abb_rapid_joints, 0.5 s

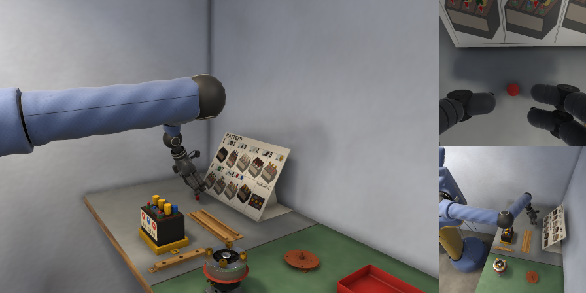R joints 97 28 -108 94 -68 -19 -96, 924 -117 54, 43 -5 -90, -31 -95 -9, 36, tips 0 -30 158, 15 28 160, -15 28 160. Torso joints 681. Base. Camera -54 -1042 558, 76 61 -23, 63 -78 1
MoveAbsJ [97.5,27.6,-107.7,93.8,-68.0,-18.9,-95.5], vmax, fine, tool0;
g_MoveTo 35.8;
Set_thumb [0.0,-30.1,158.5];
Set_index [15.2,28.4,160.0];
Set_middle [-15.2,27.9,159.9];
Set_torso [681.3];
Set_base [0.0,0.0,0.0];

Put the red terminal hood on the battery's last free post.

MoveAbsJ [98.9,19.5,-111.7,72.4,-74.3,12.1,-98.5], vmax, fine, tool0;
g_MoveTo 36.4;
Set_thumb [0.0,-30.3,158.8];
Set_index [15.2,27.8,159.8];
Set_middle [-15.2,28.1,159.8];
Set_base [-0.1,-0.1,0.0];
